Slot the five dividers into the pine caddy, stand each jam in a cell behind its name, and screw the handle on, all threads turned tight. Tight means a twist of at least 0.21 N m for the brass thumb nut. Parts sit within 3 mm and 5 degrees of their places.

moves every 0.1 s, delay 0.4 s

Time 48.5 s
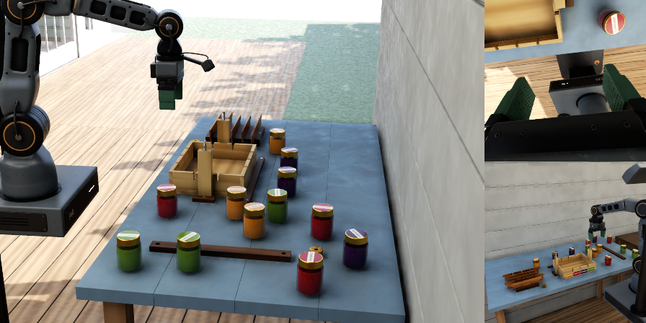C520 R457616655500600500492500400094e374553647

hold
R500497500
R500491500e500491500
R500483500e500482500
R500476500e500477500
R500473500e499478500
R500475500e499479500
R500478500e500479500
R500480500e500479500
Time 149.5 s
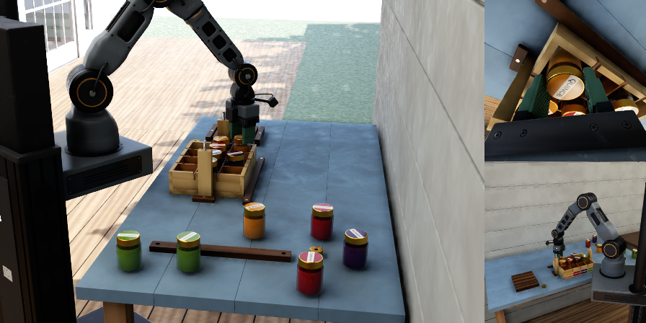C520 R503658708500600500561500420048e447548688

hold
R500489500
R500479496500501500506
R501478480500503500500
R503484461500504500500
R504490448500506500500
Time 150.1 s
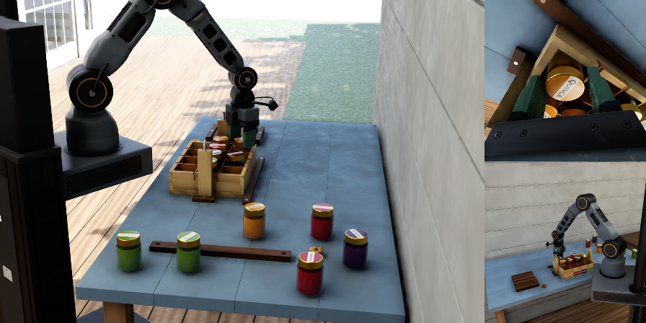C520 R503659708500600500561500420058e447548688

R504494444500506500500
R504498442500507500500
R505499442499507500500
R504499442499506500500
R504500442499506500500
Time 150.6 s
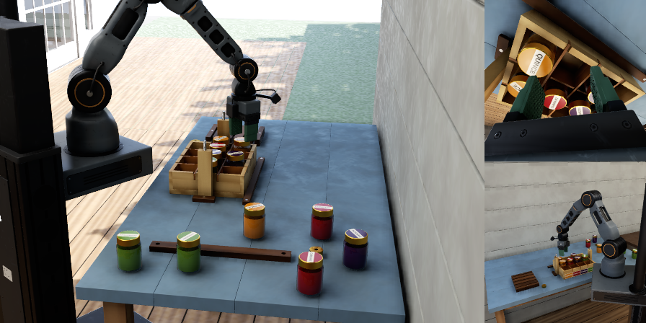C520 R504650691500600500555500416064e442544679

R504501442500506500500
R505501442499506500500
R505501442499507500500
R504501442499507500500
R504501442500506500500
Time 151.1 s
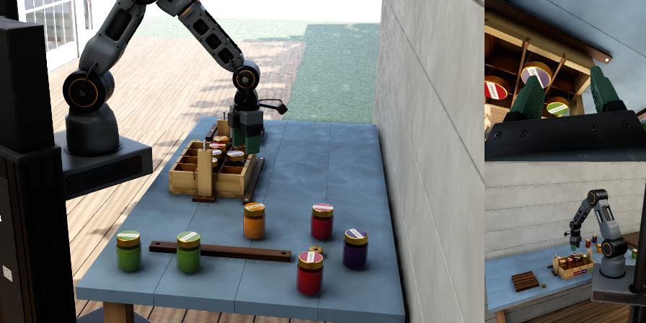C520 R506650661500600500545500411064e443544667

R505502442500506500500
R505503442499507500500
R505503442499507500500
R504504443499506500500
R504506447499506500500
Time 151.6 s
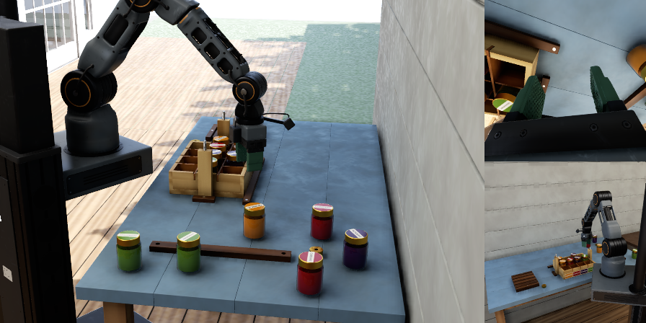C520 R508650631500600501534501406064e446549653

R503508457499505500500
R502509470500503500500
R502506485
R501503495
R501500500499501499500
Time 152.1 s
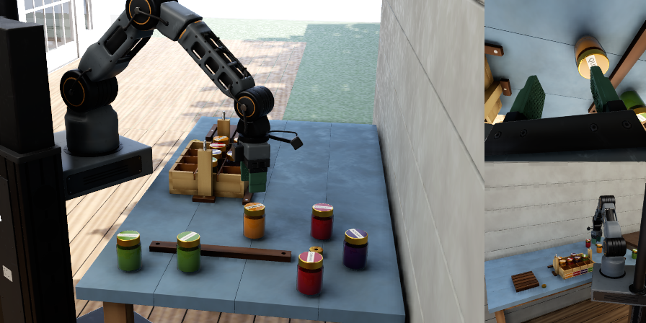C520 R510652602500600500523500403064e450558640

hold
R500500500500500500500
hold
hold
R500504500
